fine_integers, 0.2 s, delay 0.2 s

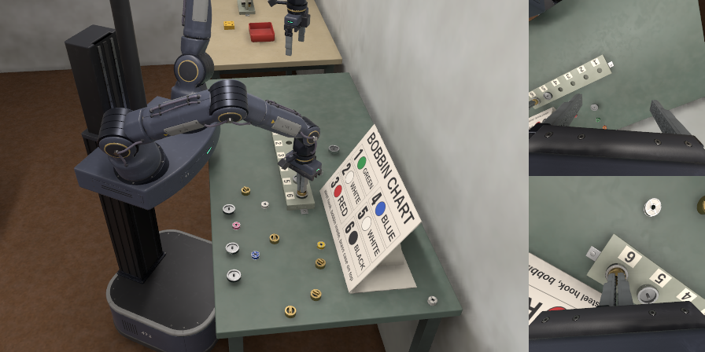R 498 88 58, 0 0 -100, -94 34 0, 3. L 309 479 343, 0 0 -100, 0 100 0, 110. Base. Camera 890 -1094 1155, -31 70 -65, 91 41 0
49850,8794,5770,-18086,25637,41,287,30887,47937,34318,2,-31401,17,11000,0,0,0

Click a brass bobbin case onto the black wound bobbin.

49792,8720,5785,-18092,25645,29,1487,30963,47924,34358,2,-31405,-3,11000,11,8,2
